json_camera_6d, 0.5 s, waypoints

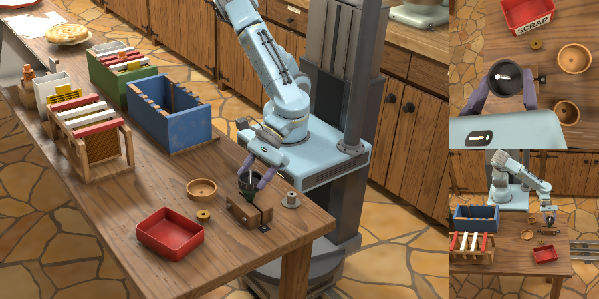R 45 55 1272, -59 80 -8, -65 -41 64, 56. Base. Camera 1657, 0 -85 -53
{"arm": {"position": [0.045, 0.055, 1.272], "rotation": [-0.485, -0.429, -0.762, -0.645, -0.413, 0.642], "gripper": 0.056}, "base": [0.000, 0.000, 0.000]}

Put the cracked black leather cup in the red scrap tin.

{"arm": {"position": [0.047, 0.056, 1.271], "rotation": [-0.485, -0.425, -0.765, -0.649, -0.411, 0.640], "gripper": 0.042}, "base": [0.000, 0.000, 0.000]}
